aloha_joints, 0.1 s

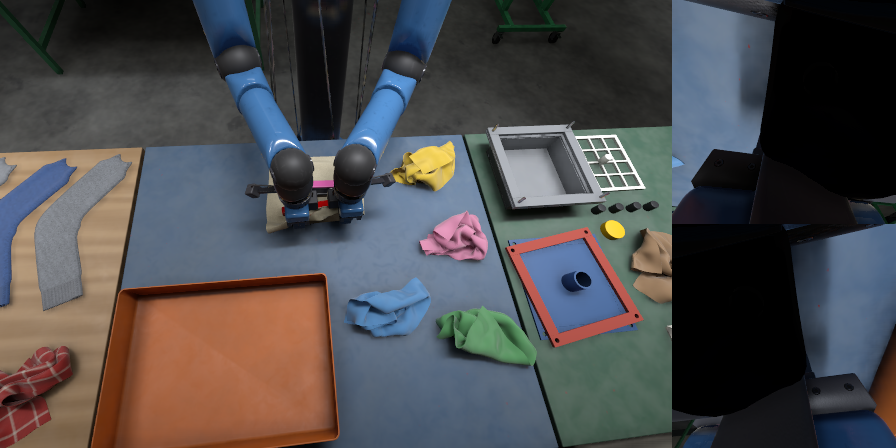R joints -26 7 95 0 -102 -72, 441 -45 18, 0 0 -100, 99 13 0, 18. L joints -23 3 99 0 -102 -60, 425 69 18, 0 0 -100, -99 -13 0, 18. Torso joints 706. Base. Camera 738 10 704, -39 5 -92, 0 100 6
[-0.399, 0.054, 1.732, 0.004, -1.788, -1.039, 0.19, -0.445, 0.121, 1.653, -0.005, -1.773, -1.259, 0.19, 0.706, 0.000, 0.000, 0.000]

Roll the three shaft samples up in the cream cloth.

[-0.399, 0.055, 1.746, 0.004, -1.802, -1.039, 0.19, -0.445, 0.122, 1.669, -0.005, -1.790, -1.259, 0.19, 0.706, 0.000, 0.000, 0.000]
